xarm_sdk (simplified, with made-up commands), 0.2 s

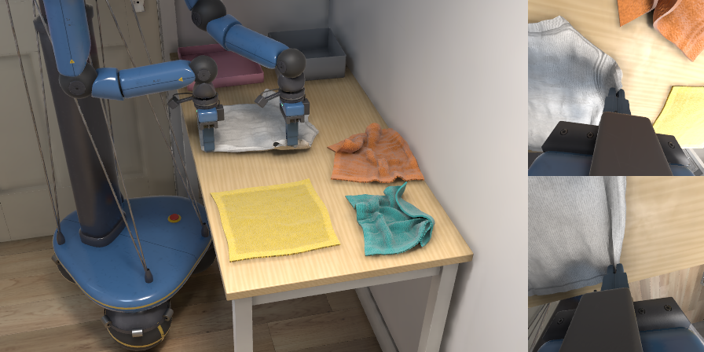R 360 -86 22, 6 -8 -99, 52 -85 10, 4. L 577 -13 48, 6 -8 -99, 52 -85 10, 3. Base. Camera 1085 -1503 1093, -30 75 -60, 93 37 0
right.set_servo_cartesian([359.9, -85.8, 22.5, 174.2, -0.3, 31.6])
right.set_gripper_position(33)
left.set_servo_cartesian([577.2, -13.2, 47.5, 174.1, -0.3, 31.4])
left.set_gripper_position(29)
base.move(0.0, 0.0, 0.0)

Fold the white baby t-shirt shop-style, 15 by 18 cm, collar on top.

right.set_servo_cartesian([358.0, -82.6, 26.6, 171.2, -0.3, 31.7])
right.set_gripper_position(48)
left.set_servo_cartesian([570.1, -0.6, 61.0, 171.1, 0.0, 31.4])
left.set_gripper_position(46)
base.move(-0.1, -0.2, 0.0)
